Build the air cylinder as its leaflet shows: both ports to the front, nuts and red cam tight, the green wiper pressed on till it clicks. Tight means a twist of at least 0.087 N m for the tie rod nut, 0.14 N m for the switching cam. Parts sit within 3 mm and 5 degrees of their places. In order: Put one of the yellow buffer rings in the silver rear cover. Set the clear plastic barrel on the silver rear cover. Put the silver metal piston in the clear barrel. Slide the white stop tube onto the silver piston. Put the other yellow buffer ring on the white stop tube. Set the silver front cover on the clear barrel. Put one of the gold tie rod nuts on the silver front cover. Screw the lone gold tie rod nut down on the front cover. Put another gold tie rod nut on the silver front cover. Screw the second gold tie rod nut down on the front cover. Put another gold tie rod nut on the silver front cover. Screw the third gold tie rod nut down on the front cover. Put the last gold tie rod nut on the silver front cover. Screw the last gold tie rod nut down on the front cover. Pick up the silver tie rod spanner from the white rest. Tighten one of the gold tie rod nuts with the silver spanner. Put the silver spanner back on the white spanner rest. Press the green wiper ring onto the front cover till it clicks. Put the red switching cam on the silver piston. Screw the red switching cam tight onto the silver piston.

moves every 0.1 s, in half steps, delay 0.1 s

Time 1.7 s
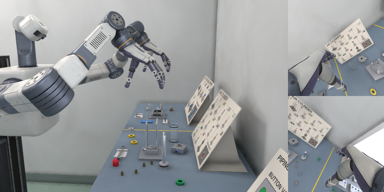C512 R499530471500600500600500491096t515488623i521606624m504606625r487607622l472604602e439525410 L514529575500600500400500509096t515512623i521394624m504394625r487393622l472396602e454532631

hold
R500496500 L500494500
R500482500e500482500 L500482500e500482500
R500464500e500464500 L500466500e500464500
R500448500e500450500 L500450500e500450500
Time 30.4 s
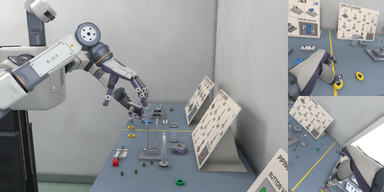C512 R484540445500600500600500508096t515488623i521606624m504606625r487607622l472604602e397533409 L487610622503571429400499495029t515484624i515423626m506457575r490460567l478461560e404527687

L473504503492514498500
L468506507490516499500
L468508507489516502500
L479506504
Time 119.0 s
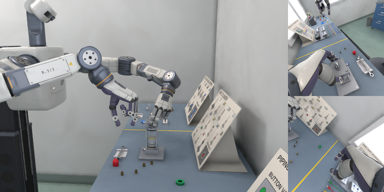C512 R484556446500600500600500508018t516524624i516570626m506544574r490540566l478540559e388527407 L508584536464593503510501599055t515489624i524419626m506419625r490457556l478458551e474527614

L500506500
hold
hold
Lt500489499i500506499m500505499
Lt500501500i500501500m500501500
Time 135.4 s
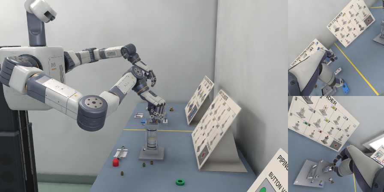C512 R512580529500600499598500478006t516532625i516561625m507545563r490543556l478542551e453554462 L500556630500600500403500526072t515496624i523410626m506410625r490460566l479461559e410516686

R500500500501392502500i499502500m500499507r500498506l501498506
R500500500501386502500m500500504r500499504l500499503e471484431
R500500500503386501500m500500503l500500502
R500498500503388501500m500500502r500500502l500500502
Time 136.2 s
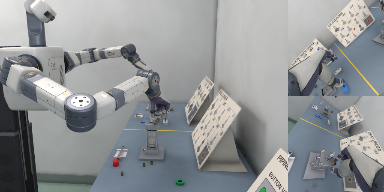C512 R512580529500600498533502594009t515529625i515564626m506543571r490540564l478540558e450548451 L500556630500600500403500526072t515496624i523410626m506410625r490460566l479461559e411516686

R499498503503416501500m500500502r500500502
R498500501503442501500t500506500i501495500m500501502l501499501
R498500501500468500500m500501502
R499500498500484500500t499506500i500494500
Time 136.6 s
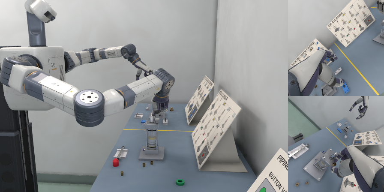C512 R512580530500600500490500600003t515534625i516560626m506543574r490540566l479539560e454547458 L500556630500600500403500526072t515496624i523410626m506410625r490460566l479461559e411516686

R500500500500496500500t500504499i500496499
R500500500500506500500t501507498i501493498m500500498r500500498l500501498
R500500500498518501500t501511496i502490496m500500497r500500497l501500497
R499500498498534501500i502490496m500500497r500500497l501500497
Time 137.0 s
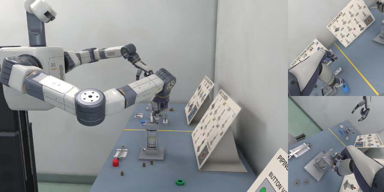C512 R512580530500600499492500600000t515536624i516557625m506544573r490540564l479539558e454547458 L500556630500600500403500526072t515496624i523410626m506410625r490460566l479461559e411516686

R500500500499564498500t501511496i502490496m500500497r500500497l501500497
R498500501499592498500m500500497r500500497
R498500501501610497500i501490497m500500497r500500497l500500498
R500500500502612499500m500500497r500500497l500500498
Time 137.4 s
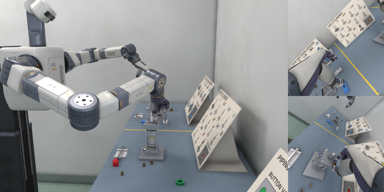C512 R512580530500600499544501590000t514537624i517557625m506544569r490540560l479539555e449549450 L500556630500600500403500526072t515496624i523410626m506410625r490460566l479461559e410516686

R500500500502612499500
R501500502500614500500m500500497r500501498l500501498
R501500502499614498500
R503500501499614498500i502488496m500500497r499501498e527506552
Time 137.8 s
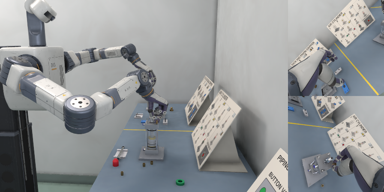C512 R512580530500600499593501538000t514537624i516557625m507544565r491541558l479540552e449551450 L500556630500600500403500526072t515496624i523410626m506410625r490460566l479461559e410516686

R502500499499614498500
R502500499499608498500t503510497i502489496m500501498r500501499l500501499
R501500497500588500500
R501500497498558501500t502508498i501492497
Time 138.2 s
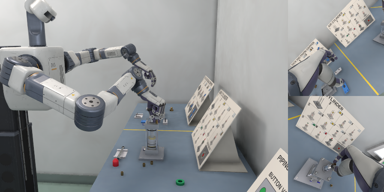C512 R512580530501600500597499476000t515536624i517557625m507545563r490541557l478541552e453552460 L500556630500600500403500526072t515496624i523410626m506410625r490460566l479461559e411516686

R501500497498528501500t500503499i500498499m500499500
R499500498498504501500t499499500i499501500m500499501r499499500l500499501
R499500498498484501500t499497499i499504500
R499500498498466501500t500496500i500505500e493490468
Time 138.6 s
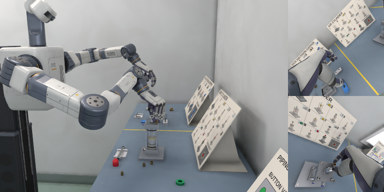C512 R512580529500600499593500462002t515534624i516559625m507544564r490541557l478540552e455553466 L500556630500600500403500526072t515496624i523410626m506410625r490460566l479461559e411516686

R500500500500438500500i500504500
R500500500501410502500m500500502r500500502l501500502
R499500498501394502500t500498500i499502500m500500504r500499506l501498503
R499500498501388502500l501499505
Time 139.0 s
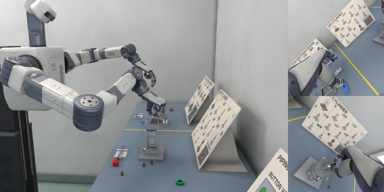C512 R512580529499600498599501513007t515531624i516563625m507544566r490540559l479540554e451551454 L500556630500600500403500526072t515496624i523410626m506410625r490460566l479461559e410516686

R500500500503388501500m500500507e476480446
R501500502503386501500r500500502l500500503
R503500501503388501500m499500505r500500502
R501498502503386501500r500500502l500500502
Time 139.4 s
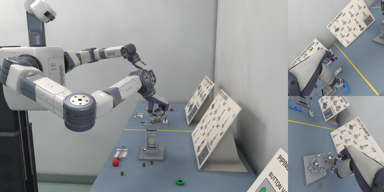C512 R512580529500600498565502576009t515530624i516564625m506544573r490540564l478539558e448547447 L500556630500600500403500526072t515496624i523410626m506410625r490460566l479461559e410516686

R501498502504388502500r500500502
R499498503504392502500m500500501
R501498502503414501500
R498498501502442499500t500504500i500496500
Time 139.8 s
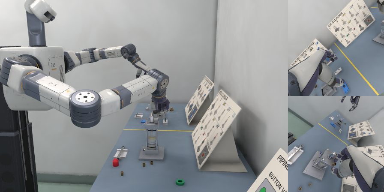C512 R512580529500600499503501600009t515530624i516564625m506544574r490540566l478539560e453546455 L500556630500600500403500526072t515496624i523410626m506410625r490460566l479461559e411516686

R498500501500468500500
R499500498500484500500t500504500i500496500
R500500500500496500500t500503500i500495500
R502500499500506500500t500503500
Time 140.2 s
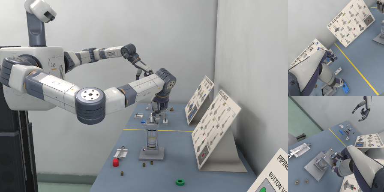C512 R512580530500600500488500599002t515534624i516559625m506544574r490540566l478539560e455546458 L500556630500600500403500526072t515496624i523410626m506410625r490460566l479461559e411516686

R500500500500518500500i500497499r500501500
R499500498500534500500t500506498i501494498m500500498r500501498l501500498
R499502498497564499500t501510496i502490496m500500497r500500497
R500502500497592499500m500500497r500500497l501501497
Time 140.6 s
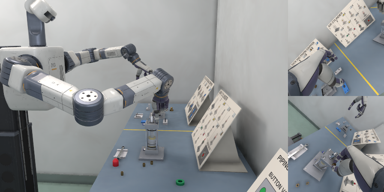C512 R512580529500600499509501600000t515536624i516557625m506544573r490540564l479539558e452547454 L500556630500600500403500526072t515496624i523410626m506410625r490460566l479461559e410516686

R500500500499606498500t502510497i502489496m500500497r500500497
R500500500502610499500m500500497r500500497l501500498
R500500500502610499500m500500497r500500497l500500498
R500500500501612497500m500500497l500500498
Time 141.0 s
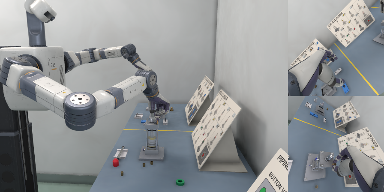C512 R512580530499600499565501576000t515537624i517557625m506544569r490540561l479540555e448547448 L500556630500600500403500526072t515496624i523410626m506410625r490460566l479461559e410516686

R500500500499614498500m500500497r500501497l500500498
R500500500499614498500
R502500499500614500500m500500497r500501498l500501498
R502500499499610498500e535506578
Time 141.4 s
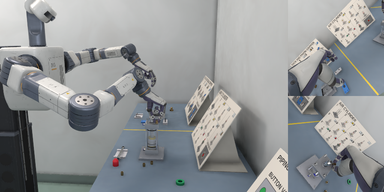C512 R512580530500600500600500503000t515537624i517557625m506544566r490541558l479540553e452550455 L500556630500600500403500526072t515496624i523410626m506410625r490460566l479461559e411516686

R502500499499588498500
R500500500497562499500i501490497m500501498r500501499l500501499
R499500498498532501500
hold
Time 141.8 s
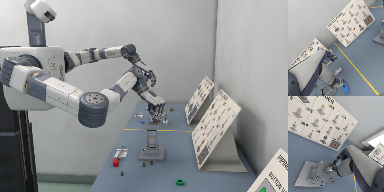C512 R512580530500600499591500459000t515536624i516557625m506545563r490542557l478541551e456551466 L500556630500600500403500526072t515496624i523410626m506410625r490460566l479461559e411516686

hold
hold
R500502500500498500500t501506498i501495498
R500502500500494500500t500501500i500499500
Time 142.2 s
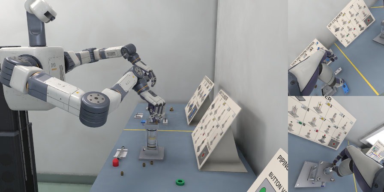C512 R512580530500600499591500458000t516536624i516557625m506545563r490542556l478541551e456551466 L500556630500600500403500526072t515496624i523410626m506410625r490460566l479461559e411516686

R499502498500482500500t500498500i500502500
R499500498500466500500t500496500i500504500
R501502497501436502500t500496500i500504500
R501500497501410502500i499503500e472486425
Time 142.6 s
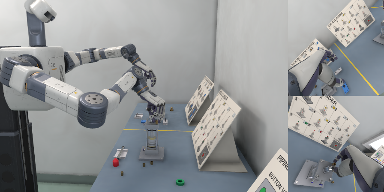C512 R512580529500600499598500479005t516532624i517561625m506545563r490542556l478541551e454550461 L500556630500600500403500526072t515496624i523410626m506410625r490460566l479461559e410516686

R499500498501394502500i499503500m500499505r500499504l500499501
R500498500500388500500t500499500m500499504l501498505
R501500502503386501500m500499507r500499507l500499504
R503498501503386501500
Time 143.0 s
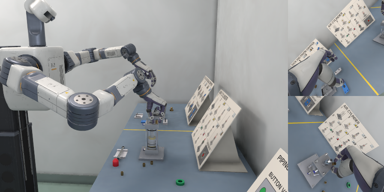C512 R512580529499600498588502548008t516531624i516564626m506544568r490541561l478540555e449548449 L500556630500600500403500526072t515496624i523410626m506410625r490460566l479461559e410516686

R503498501503390501500t499499500m500501504r500499504l500500502
R501498502503392501500m500500502r500500502
R501498502503390501500m500500502r500500502
R501496502503392501500m500500502l500500502
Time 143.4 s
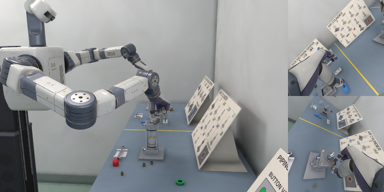C512 R512580529500600498535502594008t515530624i516564626m506544572r490540565l478540557e450546450 L500556630500600500403500526072t515496624i523410626m506410625r490460566l479461559e411516686

R498498501503412501500m500500502
R498498501503440501500t500504500i500495500m500500502l501499502
R497500499500466500500
R500500500500484500500t500504500i500494500
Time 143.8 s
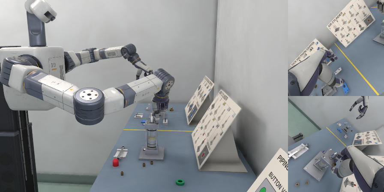C512 R512580530500600500492500600005t515532624i516561626m506544574r490540566l479539559e454545456 L500556630500600500403500526072t515496624i523410626m506410625r490460566l479461559e411516686

Rt500504500
R500500500498504501500t500502500i500499499
R500500500500516500500t501503499i501495498m500500499r500500499
R500500500500532500500t501507498i502491497m500500497r500500497l500501498
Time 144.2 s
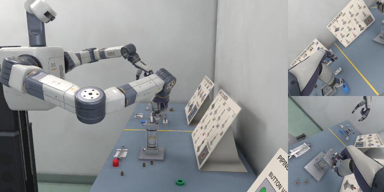C512 R512580530500600499490501599001t515535624i516558625m506544574r490540566l479539559e455545458 L500556630500600500403500526072t515496624i523410626m506410625r490460566l479461559e411516686

R499500498499562498500t501510497i502489497l501500497
R499500498499590498500m500500497r500500497l501500497e470498443
R499500498499606498500t501510497i501489497m500500497r500500497l501500497
R500500500502608499500i501489496m500500497r500500497
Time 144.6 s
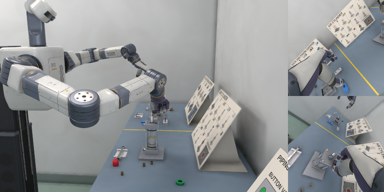C512 R512580530500600498541501591000t514536624i516557626m506544570r490540562l479539556e450545448 L500556630500600500403500526072t515496624i523410626m506410625r490460566l479461559e410516686

R500502500502608499500t502509497m500500497r500500497l500500498
R502502499500608500500m500500497r500500497l500500498
R502500499499610498500
R502500499499612498500m500500497r499501498l500501498
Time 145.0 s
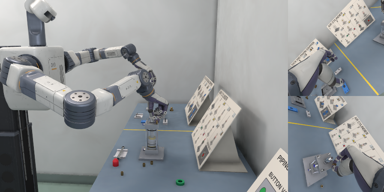C512 R512580530499600499591501542000t515536624i516557625m507544567r491540559l479539553e449546448 L500556630500600500403500526072t515496624i523410626m506410625r490460566l479461559e410516686

R502500499499612498500
R502500499499612498500m500500497r500501498
R499500498497596499500
R499500498497568499500t501509497i502491497m500501499r500501499l500501499e523502557
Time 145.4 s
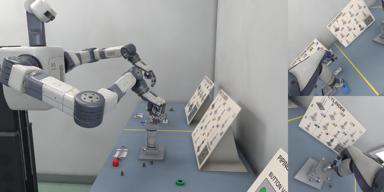C512 R512580530501600500596500474000t515536624i516556625m507544563r490541557l479540552e455549461 L500556630500600500403500526072t515496624i523410626m506410625r490460566l479461559e411516686

R499500498498536501500t501504499i501496499
R499500498498510501500t500499500i500501500m500500501r500500501l500500501
R499500498498488501500t500497500i499503500r500499501l500499501
R499500498500474500500t500496500i499504500
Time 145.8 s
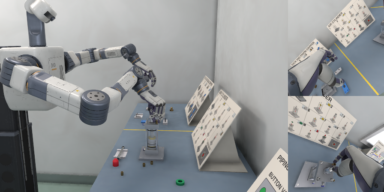C512 R512580529500600499592500460002t515534624i516558626m507545564r490541557l478541552e456549465 L500556630500600500403500526072t515496624i523410626m506410625r490460566l479461559e411516686

R499500498500446500500t500496500i499504500
R499502498501418502500t500498500i499504500m500500502r500500502l501500502
R499500498501396502500t500499500r500500504l501498503e468484423
R500500500501390502500i500502500m500497505r500499504l500499505
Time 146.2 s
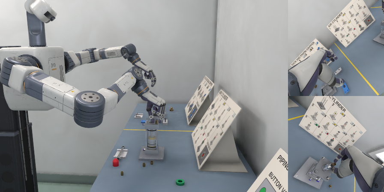C512 R512580529500600499600500498007t515531624i515562625m507544565r490540559l479540553e453548457 L500556630500600500403500526072t515496624i523410626m506410625r490460566l479461559e411516686

R500498500500386500500m500498505r500498503
R501500502503386501500r500500502l500500503
R503498501503388501500t500499500m500500502r500500502
R503498501503392501500m500500502r500500502l501500502
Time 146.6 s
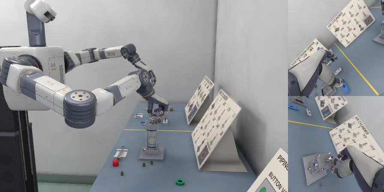C512 R512580529500600498569502572007t515530624i515564626m507542571r490539563l478539558e449545446 L500556630500600500403500526072t515496624i523410626m506410625r490460566l479461559e410516686

R502498499503392501500m499500502r500500502
R501498502503390501500
R499498503503404501500m500501502r500501501
R499498503503430501500i500498500
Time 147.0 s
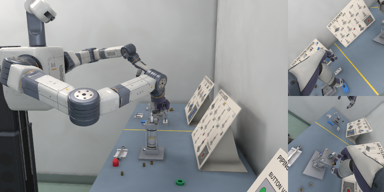C512 R512580529500600499507501600008t515530624i515564626m506542573r491540565l479539560e453544453 L500556630500600500403500526072t515496624i523410626m506410625r490460566l479461559e411516686

R498500501500460500500t500504500i500495500
R499500498500478500500i500495500
Rt500504500i501495500
R500500500500502500500t500503500
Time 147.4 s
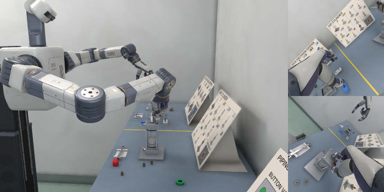C512 R512580529500600500488500599002t515534624i516559626m507543574r491540566l479539560e455544457 L500556630500600500403500526072t515496624i523410626m506410625r490460566l479461559e411516686

R500500500500514500500t500503501i500499500
R500502500500526500500t499500500i500497499
R499502498500550500500t500504498i501492497m500500499r499500499l500500499
R500502500498580501500t501509496i502489496m500500497r500500497l500500497e473498448
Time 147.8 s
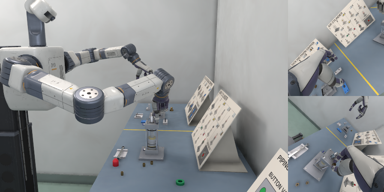C512 R512580530500600500499500600001t515534625i516558626m507543574r490540566l479539560e454544456 L500556630500600500403500526072t515496624i523410626m506410625r490460566l479461559e411516686

R500500500499602498500t502510496i502489496r500500497
R500500500499608498500t502509497m500500497r500500497l501500497e473512463
R499500498501610497500m500500497r500500497l501501497
R502500499502612499500m500500497r500500497
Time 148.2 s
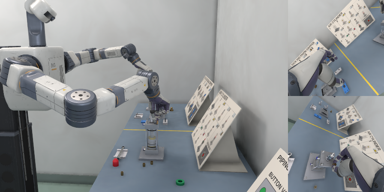C512 R512580530499600499566501575000t515536623i517556625m507543570r490540561l479539555e448546447 L500556630500600500403500526072t515496624i523410626m506410625r490460566l479461559e410516686

R502498499499614498500m500500497r500500497l500500498
R502500499499614498500m500500497r500501497l500500498
R502500499499616498500
R501500497499616498500m500500497l500501498e535506575
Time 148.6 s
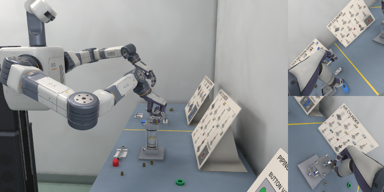C512 R512580530500600500599500511000t515536623i517556625m507543566r491541558l479540553e451549453 L500556630500600500403500526072t515496624i523410626m506410625r490460566l479461559e411516686

R501498497499600498500r499501499
R499498498497572499500
R499498498497542499500m500501499r500501499l500501499
hold
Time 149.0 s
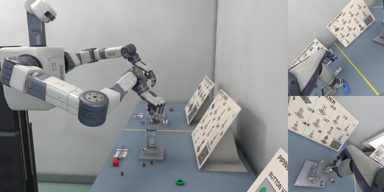C512 R512580530500600499593500462000t516535623i517556625m507543564r490541557l478541551e455549463 L500556630500600500403500526072t515496624i523410626m506410625r490460566l479461559e411516686

R499500498500506500500
Rm500501499r499501499
hold
R499498498500498500500t501507498i501493498r500501500
R499500498500496500500t500502499i500498499m500499500r501500500
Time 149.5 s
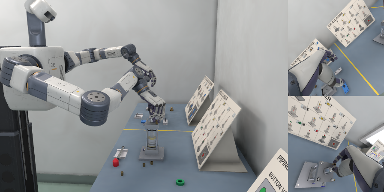C512 R512580530500600499590499457000t516535623i517556625m507545563r490543556l478542551e456550466 L500556630500600500403500526072t515496624i523410626m506410625r490460566l479461559e411516686

R499500498500492500500t500499500i500501500m500499501
R499500498500482500500t500497500i500503500r500499500
R499500498501466502500t500497500i500503500e491492468
R499500498501436502500
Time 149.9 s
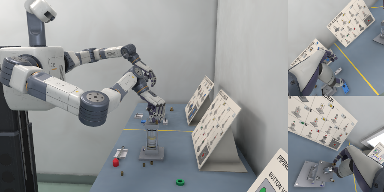C512 R512580529500600499595500468004t516532624i517559625m507544563r490542556l478542551e455549463 L500556630500600500403500526072t515496624i523410626m506410625r490460566l479461559e411516686

R500500500501410502500t500499500i500503500r500500501l500500501
R500500500500394500500i499503500m500501504r500500503l500499503e467488426
R500500500500388500500t499499500m500499504r500499504
R500498500503386501500t499499501i499502500m500497505r500499507l501498505
